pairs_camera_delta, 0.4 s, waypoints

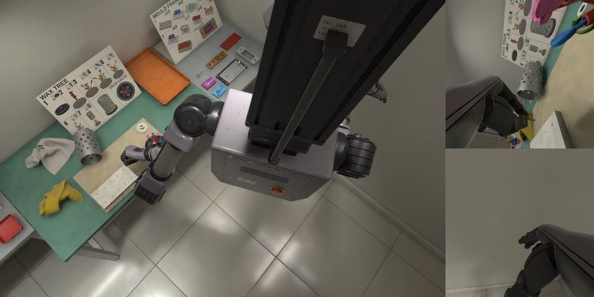R 673 -241 1392, -1 34 94, 95 -29 12, 96, tips 15 -12 123, 26 105 124, 5 106 125, -16 106 122, -40 102 103. L -457 65 1400, -65 62 45, 73 66 15, 0, tips 14 -37 125, 21 -50 126, 5 -44 67, -12 -41 59, -27 -39 53. Base. Camera 1432, 4 -39 -92

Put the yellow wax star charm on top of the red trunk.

R: position x=+0 y=+0 z=+0 | L: position x=+91 y=-102 z=-9 rotation rx=+1.2 ry=+3.7 rz=+12.0 thumb thumb_x=+2 thumb_y=-7 thumb_z=-3 index index_x=-1 index_y=+4 index_z=-1 middle middle_x=+0 middle_y=+0 middle_z=+0 ring ring_x=+0 ring_y=+0 ring_z=+0 little little_x=+0 little_y=+0 little_z=+0
